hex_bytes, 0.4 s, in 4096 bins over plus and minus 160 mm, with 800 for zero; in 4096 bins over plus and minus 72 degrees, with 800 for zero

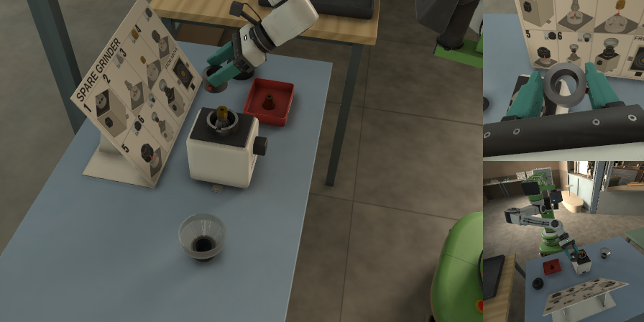R -62 736 918, -79 61 -6, -7 0 100, 57. Camera 981, 0 75 66, 100 0 0

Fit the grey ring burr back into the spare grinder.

81A4957528538067C6817
